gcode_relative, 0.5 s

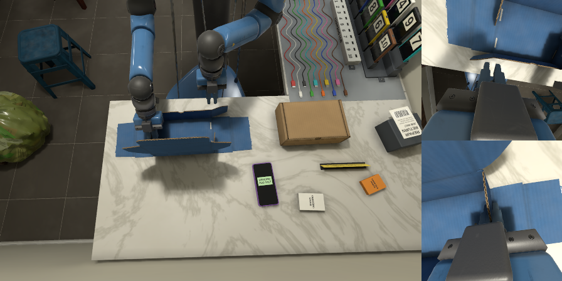R 528 -89 21, 53 15 -83, 27 -96 0, 7. L 355 101 117, 22 6 -97, 26 -97 0, 12. Base. Camera 741 185 857, -30 -7 -95, -21 98 -1

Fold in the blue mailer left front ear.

T1 G91 G1 X0.0 Y0.0 Z0.0 A0.0 B0.0 C0.0 S4.9
T2 G91 G1 X-30.8 Y7.7 Z-80.2
